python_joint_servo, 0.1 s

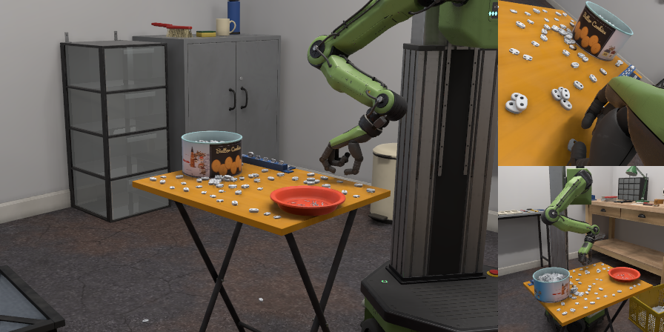R joints -50 38 128 -106 149, 90 -395 18, 3 -8 -100, -56 -82 5, 10, tips 18 29 106, 18 65 108, 6 43 74, -10 40 66. Torso joints 587. Base. Camera 1647 -914 444, -96 17 -24, 17 98 1
arm.servo_j([-0.870, 0.655, 2.234, -1.842, 2.601])
arm.gripper.move(0.010)
arm.move_thumb(0.018, 0.029, 0.106)
arm.move_index(0.018, 0.065, 0.108)
arm.move_middle(0.006, 0.043, 0.074)
arm.move_ring(-0.010, 0.040, 0.066)
torso.move(0.587)
base.move(0.000, 0.000, 0.000)

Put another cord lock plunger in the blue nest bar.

arm.servo_j([-0.876, 0.664, 2.257, -1.861, 2.609])
arm.gripper.move(0.011)
arm.move_index(0.017, 0.065, 0.108)
arm.move_middle(0.006, 0.044, 0.073)
arm.move_ring(-0.010, 0.040, 0.065)
torso.move(0.563)
